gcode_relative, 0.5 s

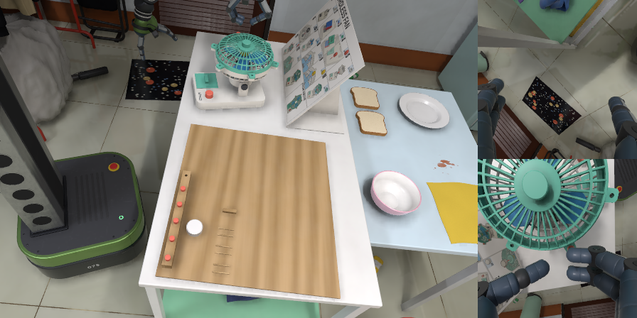R 653 9 1007, 0 0 -100, -88 47 0, 18, tips 0 -17 126, 12 18 129, -12 17 129. L 420 308 749, 37 11 -92, -89 -25 -39, 126, tips 0 75 145, 12 -74 147, -12 -74 147. Base. Camera 258 -885 1578, 28 55 -79, 94 -32 11

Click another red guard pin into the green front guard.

T1 G91 G1 X-63.5 Y-92.2 Z5.3 A0.2 B0.4 C-5.1 S23.1
T1 M100 (thumb) 0.0 -4.4 3.6
T1 M100 (index) 0.0 2.1 2.1
T1 M100 (middle) 0.0 3.4 2.4
